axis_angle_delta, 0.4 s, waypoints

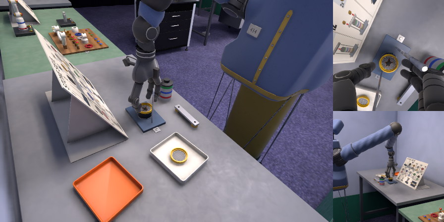R 681 -66 898, -1 0 -100, -90 -44 1, 66, tips 0 -45 177, 15 43 178, -15 44 178. Base. Camera 968 431 1347, -47 -60 -65, -82 56 8

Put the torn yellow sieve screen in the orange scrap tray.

position: 0.0 -0.2 -2.0; thumb: 0.0 0.1 0.0; index: 0.0 0.0 0.0; middle: 0.0 0.0 0.0
base: 0.0 0.0 0.0
